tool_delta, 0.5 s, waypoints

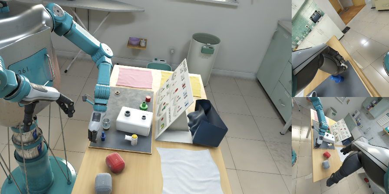R -225 464 494, 0 100 0, 74 0 67, 96, tips 15 -12 123, 21 106 124, 4 106 125. L -155 828 778, 0 100 0, 6 0 100, 6, tips 16 -36 124, 24 -57 125, 6 -56 125. Camera 871, 6 59 81, 99 -10 0

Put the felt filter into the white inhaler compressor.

Rt500500500i500500500 L482511442500500492494t500493498i499503499m499504498
